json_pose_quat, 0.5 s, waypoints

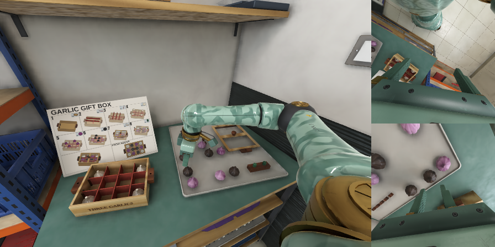R 475 -329 103, 10 8 -99, -61 79 0, 36. L 311 155 417, 0 0 -100, 0 100 0, 110. Base. Head -40 32. Camera 160 -58 535, 65 -55 -53, -65 -76 0
{"right": {"position": [0.475, -0.329, 0.103], "rotation": [0.060, -0.322, 0.944, 0.023], "gripper": 0.036}, "left": {"position": [0.311, 0.155, 0.417], "rotation": [0.002, 0.001, -1.000, 0.001], "gripper": 0.110}, "base": [0.000, 0.000, 0.000], "head": [-0.701, 0.555]}

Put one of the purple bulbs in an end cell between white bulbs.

{"right": {"position": [0.370, -0.435, 0.082], "rotation": [0.096, -0.460, 0.881, 0.051]}, "left": {"rotation": [0.001, 0.001, -1.000, 0.001]}}
